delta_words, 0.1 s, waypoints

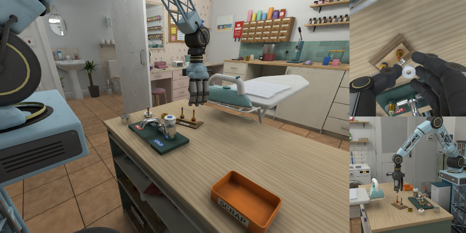R 99 245 754, 1 100 -6, 23 -6 -97, 22, tips 0 -22 175, 30 15 177, 0 23 179, -30 16 177. Camera 386, 0 40 92, 100 1 0

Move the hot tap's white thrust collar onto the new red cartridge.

R left 2 away 20 tipaway 0 close 14t500505498i500501500m500493498r500500500
